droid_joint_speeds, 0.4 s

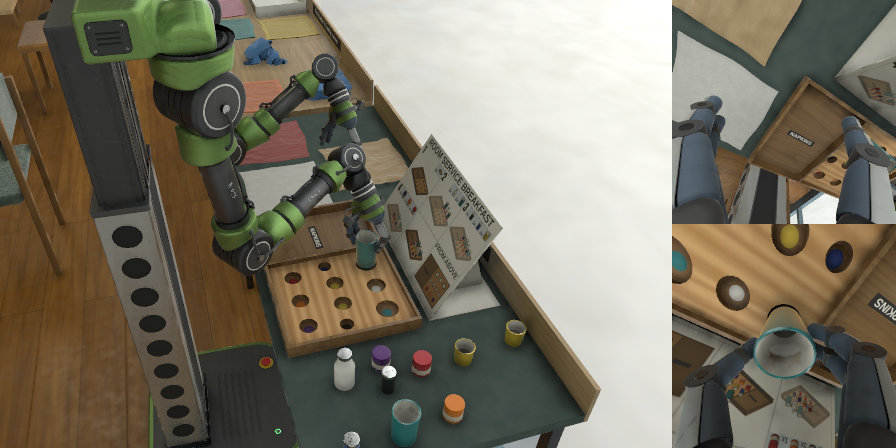R joints -36 2 103 -41 -100 -101, 440 -49 95, 0 0 -100, -61 79 0, 49, tips 0 -33 145, 12 33 146, -12 32 146. L joints 16 -1 123 40 -106 121, 447 252 192, 0 0 -100, 50 -87 0, 126, tips 0 75 145, 12 -74 147, -12 -74 147. Torso joints 701. Base. Camera 101 -1199 1135, 17 76 -63, 97 -22 -1

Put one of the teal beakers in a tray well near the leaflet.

[0.00, -0.01, -0.06, 0.01, 0.05, 0.04, 0.73, 0.000, 0.000, 0.000, 0.000, 0.000, 0.000, 0.000, 0.000, 0.000, 0.00, 0.00, 0.00, 0.00, 0.00, 0.00, 0.00, 0.000, 0.000, 0.000, 0.000, 0.000, 0.000, 0.000, 0.000, 0.000, 0.000, 0.000, 0.000, 0.000]
